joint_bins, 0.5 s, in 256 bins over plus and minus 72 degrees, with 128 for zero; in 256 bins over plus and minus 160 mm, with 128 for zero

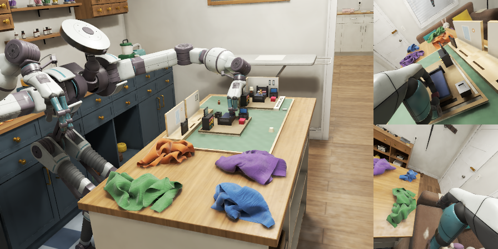R joints 132 99 -60 116 -97 92 -145, 523 -605 300, 1 1 -100, 93 -36 1, 119, tips 21 -14 152, 30 130 154, 6 130 155. L joints 138 53 -105 80 131 -66 -62, 814 292 59, -3 0 -100, -17 99 0, 4, tips 24 -40 134, 27 -74 136, 9 -55 81. Torso joints 277. Base. Camera 1431 -1428 670, -43 83 -34, 90 44 -7

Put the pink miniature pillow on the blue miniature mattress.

128 128 128 128 128 128 128 255 128 128 128 128 128 128 128 128 128 133 128 126 128 130 125 129 33 128 134 128 127 121 127 128 128 132 128 128 128 128
